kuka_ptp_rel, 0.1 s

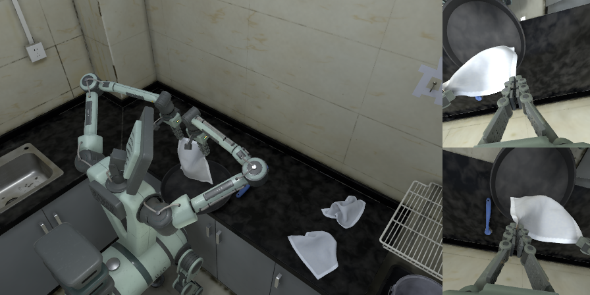R joints 109 30 -81 115 96 -98 85, 473 -41 974, 28 0 -96, 0 100 0, 3. L joints 129 43 -104 120 -75 84 -106, 473 122 973, 27 1 -96, 0 100 1, 1. Torso joints 287. Camera -326 -827 2027, 56 48 -68, 65 -76 -1

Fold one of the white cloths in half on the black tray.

R: PTP_REL {A1 -0.94, A2 1.57, A3 -0.48, A4 1.99, A5 -0.89, A6 0.65, A7 0.24}
R: GRIP(4.5)
L: PTP_REL {A1 -0.95, A2 -1.13, A3 -0.23, A4 0.87, A5 -1.03, A6 -1.07, A7 1.96}
L: GRIP(0.0)
SET_torso({t1 1.1})
